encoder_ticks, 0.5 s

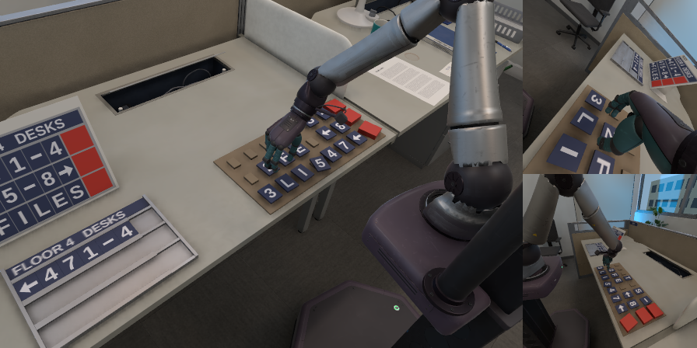R joints 16 44 32 106 25 40 -114, 441 175 69, 0 0 -100, -20 98 0, 47, tips 15 16 125, 24 78 125, 7 78 125, -10 40 66, -22 39 59. Torso joints 629. Base. Camera -141 657 794, 56 -41 -72, -49 -86 10
2226,2551,2407,3251,2334,2499,756,47,15,16,125,24,78,125,7,78,125,-10,40,66,-22,39,59,629,0,0,2048

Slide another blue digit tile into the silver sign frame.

2406,2543,2359,3243,2283,2626,617,47,16,16,125,24,78,125,7,78,125,-10,40,66,-21,39,59,629,0,0,2048
